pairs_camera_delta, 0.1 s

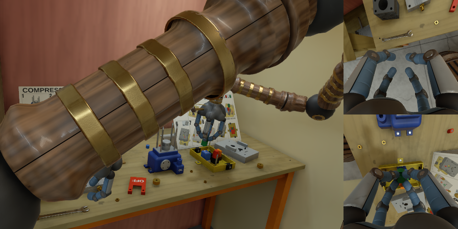R 165 106 1262, -18 91 38, 35 -30 89, 18, tips 0 -18 178, 19 0 178, 0 19 177, -19 -1 178. L -246 202 743, -43 76 48, 53 -21 82, 43, tips 0 31 178, 31 0 179, 0 -31 179, -31 0 179. Camera 601, 11 -95 -29

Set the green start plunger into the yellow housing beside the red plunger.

R: position x=+22 y=+3 z=+43 rotation rx=-2.4 ry=+0.7 rz=-1.9 grip=-14 thumb thumb_x=+0 thumb_y=+10 thumb_z=-6 index index_x=-17 index_y=-1 index_z=-9 middle middle_x=+0 middle_y=-14 middle_z=-8 ring ring_x=+16 ring_y=+0 ring_z=-9 | L: position x=+0 y=+0 z=+0 thumb thumb_x=+0 thumb_y=+0 thumb_z=+0 index index_x=+0 index_y=+0 index_z=+0 middle middle_x=+0 middle_y=+0 middle_z=+0 ring ring_x=+0 ring_y=+0 ring_z=+0
